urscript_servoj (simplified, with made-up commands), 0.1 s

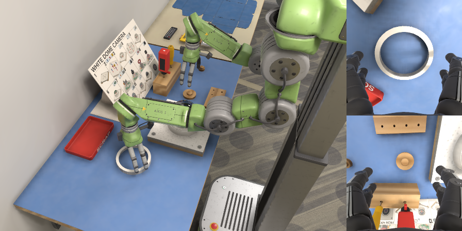R joints 0 -21 46 90 115 154 26, 418 -197 129, 0 0 -100, 2 100 0, 122, tips 18 -69 147, 18 69 147, -18 69 147, -18 -69 147. L joints 7 -8 59 41 36 -111 -16, 513 248 50, 0 0 -100, -71 71 0, 126, tips 19 84 141, 18 -84 141, -18 -84 141, -18 83 141. Torso joints 843. Base. Camera 143 904 1042, 21 -66 -72, -95 -32 2
right: servoj([-0.0013, -0.3605, 0.7999, 1.5693, 2.0002, 2.6933, 0.4506])
right: rq_move(9)
right: set_thumb([0.018, -0.069, 0.147])
right: set_index([0.018, 0.069, 0.147])
right: set_middle([-0.018, 0.069, 0.147])
right: set_ring([-0.018, -0.069, 0.147])
left: servoj([0.1164, -0.1442, 1.0227, 0.7112, 0.6294, -1.9368, -0.2753])
left: rq_move(0)
left: set_thumb([0.019, 0.084, 0.141])
left: set_index([0.018, -0.084, 0.141])
left: set_middle([-0.018, -0.084, 0.141])
left: set_ring([-0.018, 0.083, 0.141])
set_torso([0.843])
set_base([0.000, 0.000, 0.0000])

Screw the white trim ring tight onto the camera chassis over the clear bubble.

left: servoj([0.1164, -0.1406, 1.0142, 0.7097, 0.6248, -1.9276, -0.2799])
left: set_thumb([0.019, 0.084, 0.140])
left: set_middle([-0.018, -0.083, 0.141])
left: set_ring([-0.018, 0.084, 0.141])
set_base([0.000, 0.000, 0.0001])
